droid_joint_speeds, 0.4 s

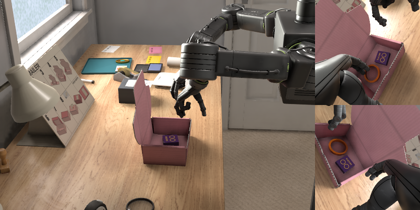R joints 82 57 -93 128 61 -69 51, 429 -149 908, -19 -9 -98, 89 41 -21, 66, tips 13 0 104, 20 79 106, 5 79 106, -8 34 55, -18 33 50. L joints 103 28 -113 127 65 -67 87, 391 26 917, -23 9 -97, -91 32 24, 68, tips 12 1 104, 20 -79 105, 5 -80 105, -8 -34 55, -18 -33 50. Torso joints 699. Base. Camera 282 1381 1590, 15 -89 -43, -99 -16 -2

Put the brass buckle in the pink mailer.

[0.00, 0.00, 0.00, 0.00, 0.00, 0.00, 0.00, 0.18, 0.000, 0.000, 0.000, 0.000, 0.000, 0.000, 0.000, 0.000, 0.000, 0.000, 0.000, 0.000, 0.000, 0.000, 0.000, -0.01, -0.01, 0.01, 0.00, 0.00, -0.01, 0.00, 0.16, 0.000, 0.000, 0.000, 0.000, 0.000, 0.000, 0.000, 0.000, 0.000, 0.000, 0.000, 0.000, 0.000, 0.000, 0.000, 0.000, 0.000, 0.000, 0.000]
